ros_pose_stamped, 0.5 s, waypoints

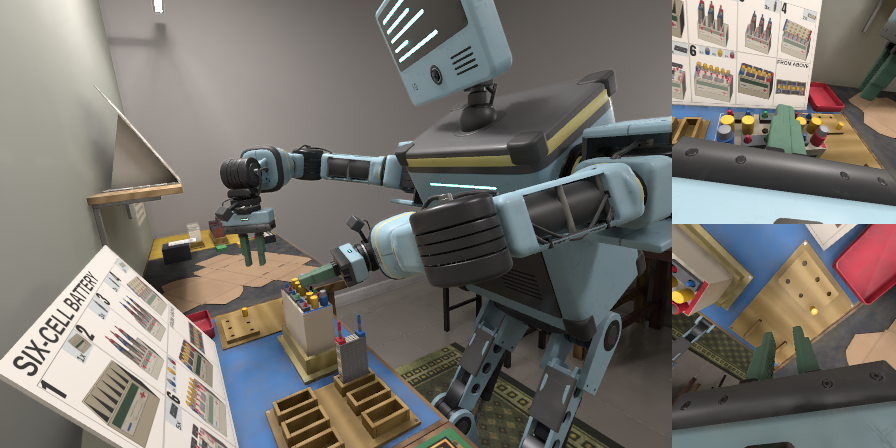R 543 -275 173, 0 0 -100, 85 -53 0, 23. L 480 -109 159, 95 -23 -22, -24 -97 0, 0. Base. Camera 675 485 408, -41 -88 -22, -89 44 -10
right_pose: {position: {x: 0.5434, y: -0.2750, z: 0.1726}, orientation: {x: -0.874, y: -0.486, z: -0.001, w: 0.001}}
right_gripper: {position: 0.0231}
left_pose: {position: {x: 0.4801, y: -0.1087, z: 0.1585}, orientation: {x: 0.775, y: -0.093, z: 0.621, w: 0.077}}
left_gripper: {position: 0.0000}
base: {forward: 0.0000, left: 0.0000, turn_left: 0.000}

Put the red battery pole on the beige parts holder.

right_pose: {position: {x: 0.4985, y: -0.2087, z: 0.1742}, orientation: {x: -0.945, y: -0.327, z: 0.001, w: 0.003}}
left_pose: {position: {x: 0.4801, y: -0.1083, z: 0.1452}, orientation: {x: 0.788, y: -0.098, z: 0.604, w: 0.072}}
left_gripper: {position: 0.0002}
base: {forward: 0.0000, left: 0.0001, turn_left: 0.000}
